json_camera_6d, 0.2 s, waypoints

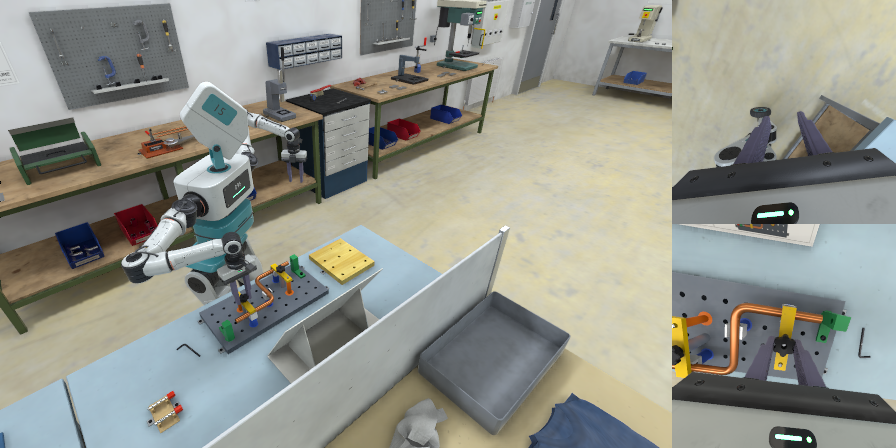R -350 279 1431, 1 83 56, -76 37 -54, 35. L -220 -245 2096, 2 83 56, 99 7 -13, 50. Base. Camera 1147, -2 -83 -56
{"right": {"position": [-0.350, 0.279, 1.431], "rotation": [0.655, 0.416, -0.631, -0.755, 0.374, -0.538], "gripper": 0.035}, "left": {"position": [-0.220, -0.245, 2.096], "rotation": [0.150, -0.553, 0.820, 0.989, 0.069, -0.134], "gripper": 0.050}, "base": [0.000, 0.000, 0.000]}

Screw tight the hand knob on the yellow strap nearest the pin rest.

{"right": {"position": [-0.348, 0.280, 1.430], "rotation": [0.206, 0.546, -0.812, -0.978, 0.126, -0.163], "gripper": 0.000}, "left": {"position": [-0.220, -0.245, 2.096], "rotation": [0.150, -0.553, 0.820, 0.989, 0.069, -0.134], "gripper": 0.050}, "base": [0.000, 0.000, 0.000]}
